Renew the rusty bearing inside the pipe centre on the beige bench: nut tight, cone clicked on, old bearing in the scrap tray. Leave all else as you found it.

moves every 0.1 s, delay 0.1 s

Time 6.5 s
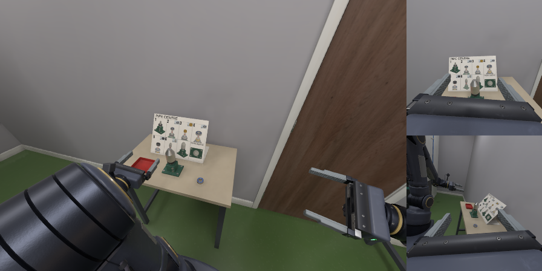C535 R573581306415507553548467581110e586540216 L442598355521507597597514478110e471536266 E529535

hold
R500500499 B501504504
B502514513
L498500500 B503527526
R495499502 B504540538
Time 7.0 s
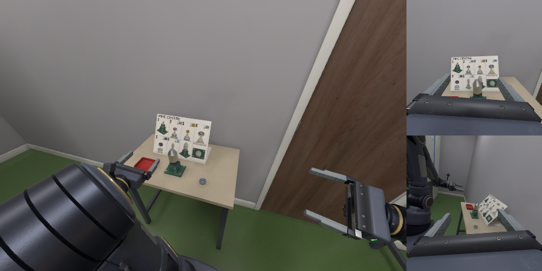C535 R572581306415507553548467581110e585540215 L442598355521507597596514478110e471536267 E529535

B506550548
B506557555
B506561560
B506565563
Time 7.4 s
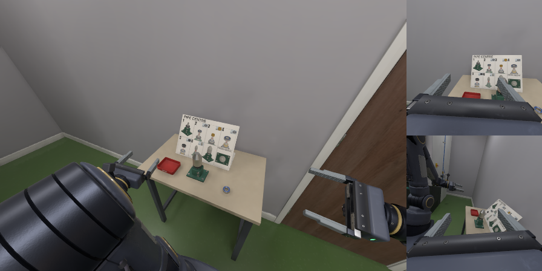C535 R572581306415507553548467581110e587540212 L442598355521507597597514478110e473536265 E529535

B506562559
B506555552
B505546545
B504535534
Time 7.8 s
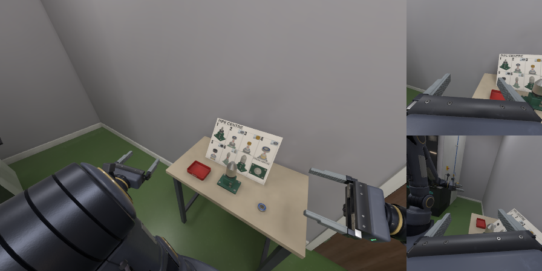C535 R573581306415507553548467581110e588540213 L442598355522507597597514478110e474536265 E529535

B503522522
B501509509
hold
hold
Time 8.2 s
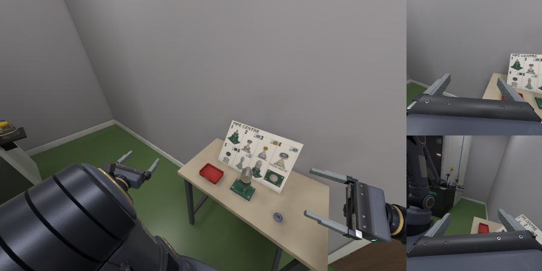C535 R573581306415507553548467581110e586540216 L443598355522507597596514478110e472536266 E529535

hold
hold
hold
hold
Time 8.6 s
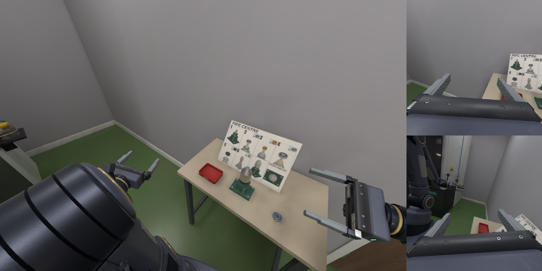C535 R573581306415507553548467581110e586540216 L442598355521507597597514478110e471536266 E529535

E497502
E479513
E451529
E426545
E417550
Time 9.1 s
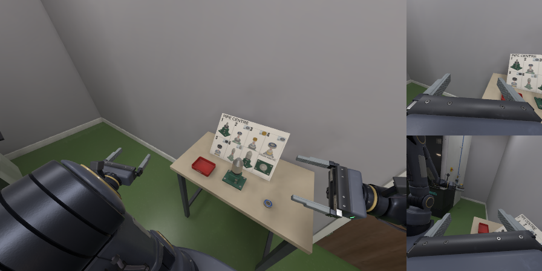C539 R564580314410507543539467586110e587539226 L429597348511507599598514488110e467534263 E523539

E433540
hold
hold
hold
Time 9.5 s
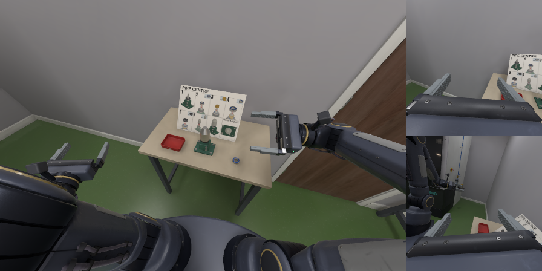C548 R540577328402507518515467593110e585536250 L401594326484507598598514515110e460531254 E508548

hold
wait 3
R499500500
R498502502499501499500
R496506505497502498500
